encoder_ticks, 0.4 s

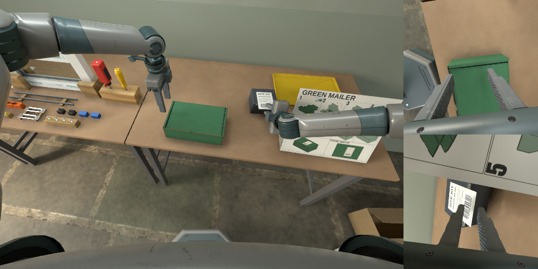R joints 72 49 -115 106 -2 -58 20, 701 -309 89, 81 -5 -58, -58 4 -82, 26. L joints 93 27 -112 87 94 -69 -40, 664 150 173, 0 0 -100, 99 -15 0, 66. Torso joints 805. Base. Head 0 56. Camera 128 -2 738, 55 0 -83, 0 -100 0
2869,2602,735,3259,2030,1385,2270,26,3107,2353,774,3035,3118,1259,1591,66,805,0,0,2048,2047,2686

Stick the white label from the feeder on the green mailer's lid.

2880,2589,741,3224,2049,1411,2259,26,3107,2353,774,3036,3118,1259,1591,66,805,0,0,2048,2047,2685
